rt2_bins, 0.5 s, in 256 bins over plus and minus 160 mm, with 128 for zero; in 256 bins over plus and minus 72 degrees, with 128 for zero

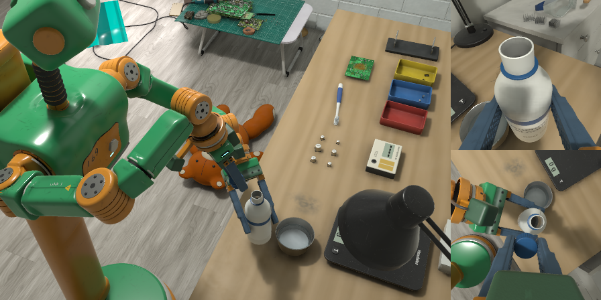R 416 46 250, 28 20 -94, 80 -59 11, 28. L 469 53 119, 62 -60 -51, -72 -69 -7, 53. Camera 657 -557 1028, -27 63 -73, 92 39 -1

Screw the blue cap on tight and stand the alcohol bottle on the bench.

0 133 131 111 128 128 128 182 122 134 132 146 112 114 103
